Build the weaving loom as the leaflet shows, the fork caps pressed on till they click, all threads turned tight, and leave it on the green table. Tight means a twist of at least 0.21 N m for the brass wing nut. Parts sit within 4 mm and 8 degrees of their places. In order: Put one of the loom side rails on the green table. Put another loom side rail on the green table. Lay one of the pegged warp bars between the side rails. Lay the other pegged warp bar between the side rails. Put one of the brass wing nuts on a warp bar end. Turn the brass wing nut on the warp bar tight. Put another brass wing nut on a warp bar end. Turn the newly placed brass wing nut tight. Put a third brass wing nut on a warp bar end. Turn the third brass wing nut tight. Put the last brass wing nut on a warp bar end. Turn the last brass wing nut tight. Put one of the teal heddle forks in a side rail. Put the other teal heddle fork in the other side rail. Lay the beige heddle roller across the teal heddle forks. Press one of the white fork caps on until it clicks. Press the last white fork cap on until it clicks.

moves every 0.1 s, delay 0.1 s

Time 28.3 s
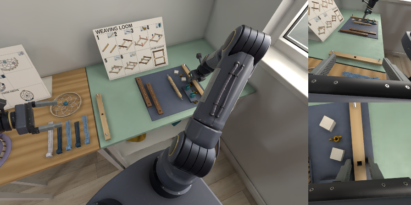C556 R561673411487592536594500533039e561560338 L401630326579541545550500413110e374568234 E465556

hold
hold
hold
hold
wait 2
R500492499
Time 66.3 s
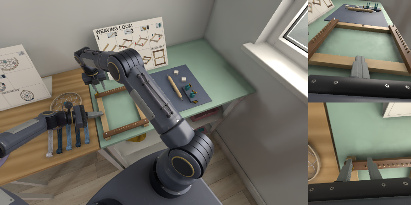C556 R423664386500600500593500537034e479576339 L430669348583541538542500409000e373597264 E465556

R514500485
R509500479
R504500478
R496499482
R489499486
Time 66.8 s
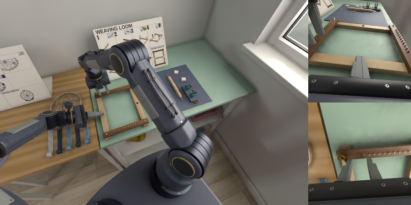C556 R427664377500600500593500537034e481568336 L430669348583541538542500409000e373597264 E465556

R484499491500500500500
R482499497
R482500506
R486500514
R491500520
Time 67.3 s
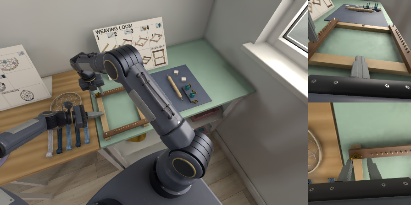C556 R418664377500600500593500537034e476574335 L430669348583541538542500409000e373597264 E465556

R496500522
R504500518
R511500514
R516500507
R519500502
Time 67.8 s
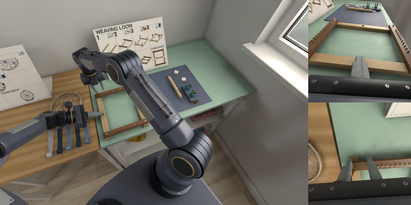C556 R420664385500600500593501537035e476579338 L430669348583541538542500409000e373597264 E465556

R518500493
R514500485
R509500480
R505500479
R497499481
